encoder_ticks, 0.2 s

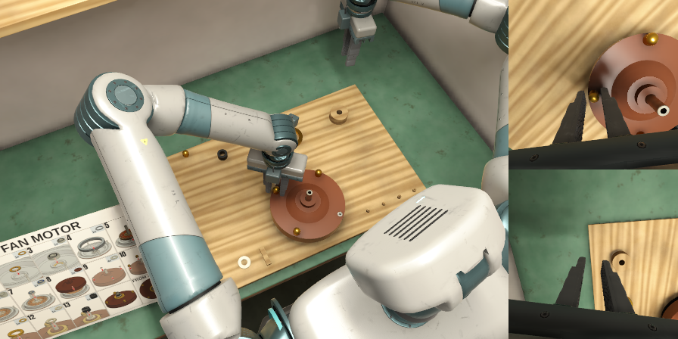R joints 98 44 -102 84 -84 84 -38, 680 -329 177, 0 0 -100, -98 22 0, 27. L joints 108 7 -124 118 92 -54 66, 446 -6 84, 0 0 -100, -63 -77 0, 26. Torso joints 760. Base. Camera 21 214 1128, 42 -16 -89, -41 -91 -3
3166,2551,886,3008,1097,3008,1615,27,3277,2129,634,3395,3095,1433,2795,26,760,0,0,2048

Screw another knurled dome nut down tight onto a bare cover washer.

3167,2550,886,3007,1098,3009,1615,27,3274,2131,637,3395,3094,1429,2443,4,759,0,0,2048
